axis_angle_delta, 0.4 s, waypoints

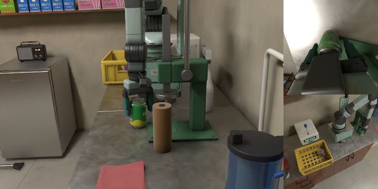R 87 299 950, 0 0 -100, -91 -41 0, 84. Camera 66 1238 1338, 1 -94 -33, -100 1 -4

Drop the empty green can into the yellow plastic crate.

position: 0.0 0.0 0.0; rotation: -0.82 0.49 0.29 0.1; gripper: 7.8
